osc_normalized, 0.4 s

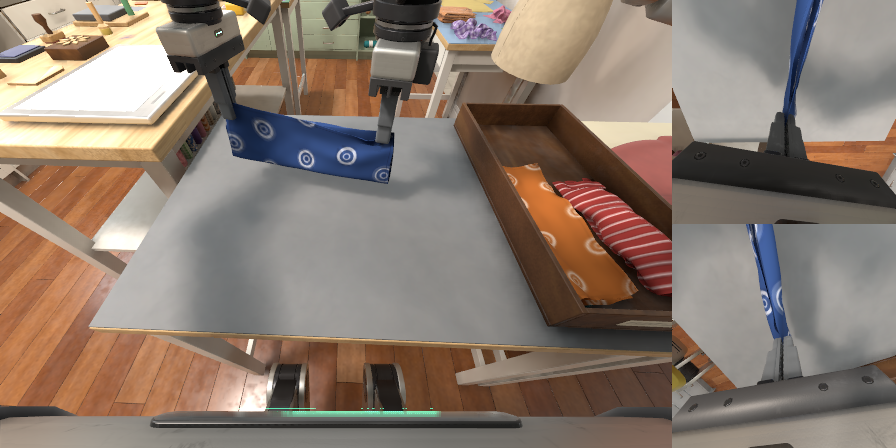R 449 -73 146, -3 1 -100, 97 -26 -3, 2. L 517 181 146, -3 0 -100, -97 25 3, 2. Base. Head 0 53. Camera 115 0 354, 61 0 -80, 0 -100 0

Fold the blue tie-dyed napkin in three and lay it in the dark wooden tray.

[-0.057, 0.190, 0.143, -0.011, -0.013, -0.161, 1.00, 0.095, 0.137, 0.144, -0.006, -0.022, -0.160, 1.00, 0.000, 0.000, 0.000, 0.000, 0.000]
